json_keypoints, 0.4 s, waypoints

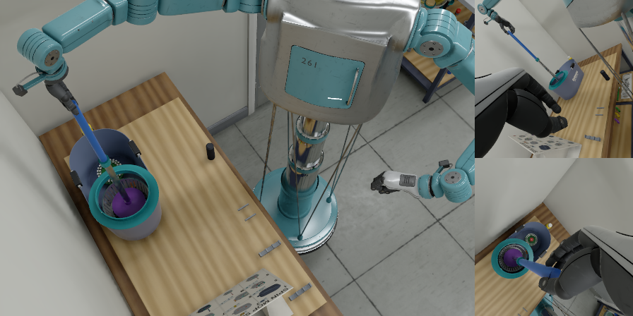R 459 -565 771, 21 41 -89, -51 -72 -46, 19, tips 15 30 124, 21 63 124, 4 65 124. L 299 242 484, 2 -34 -94, -7 94 -34, 2, tips 15 -34 124, 16 -59 125, 6 -44 74. Base. Camera 956 50 1775, -43 -16 -89, -31 95 -2
{"right": {"points": [433.7, -614.8, 877.5, 469.5, -551.1, 780.2, 449.4, -579.4, 762.2], "thumb": [15.5, 29.8, 123.8], "index": [21.0, 62.8, 124.2], "middle": [4.0, 64.9, 123.9]}, "left": {"points": [296.8, 282.5, 596.5, 297.9, 252.4, 479.8, 299.4, 231.7, 487.2], "thumb": [15.0, -34.3, 124.3], "index": [15.7, -58.9, 125.3], "middle": [6.2, -43.7, 74.1]}, "base": [0.0, 0.0, 0.000]}

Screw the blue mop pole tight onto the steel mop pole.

{"right": {"points": [409.4, -594.1, 875.3, 469.1, -561.6, 775.7, 448.4, -569.4, 763.9], "thumb": [16.0, 32.2, 123.3], "index": [21.0, 61.7, 124.2], "middle": [3.9, 64.8, 123.9]}, "left": {"points": [297.9, 281.7, 596.5, 298.9, 251.9, 479.7, 300.4, 230.9, 487.2], "thumb": [15.3, -34.7, 124.2], "index": [15.5, -59.3, 125.4], "middle": [6.2, -43.6, 73.7]}}
